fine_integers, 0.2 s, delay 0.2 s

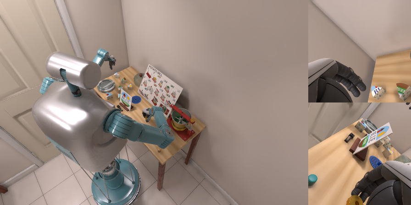R 428 -106 60, 1 3 -100, 40 92 3, 22, tips 15 29 124, 24 66 125, 6 66 125. L 616 371 272, 0 3 -100, -90 -44 -1, 41, tips 15 -19 125, 24 -75 125, 7 -75 126. Base. Camera -264 -586 1211, 57 34 -75, 52 -86 0
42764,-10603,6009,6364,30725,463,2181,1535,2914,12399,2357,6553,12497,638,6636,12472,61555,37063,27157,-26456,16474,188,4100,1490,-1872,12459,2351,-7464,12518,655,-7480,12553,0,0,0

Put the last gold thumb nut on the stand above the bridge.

46925,-16160,13019,5905,30824,521,640,1643,4808,11830,2259,5654,12309,565,5640,12175,61556,37058,27156,-26455,16473,191,4090,1475,-1886,12459,2349,-7426,12514,652,-7473,12557,4,-5,-1
